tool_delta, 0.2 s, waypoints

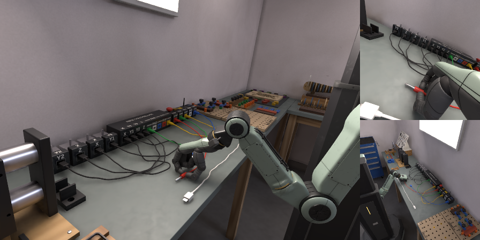R 56 429 642, -14 98 -16, -75 0 66, 0, tips 22 42 127, 25 68 129, 8 52 79, -13 50 71. Base. Camera 425, 3 33 94, 100 -9 0

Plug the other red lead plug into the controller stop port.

R500500501500500500500t501508497i501492497m500501497r500501497 B500500500
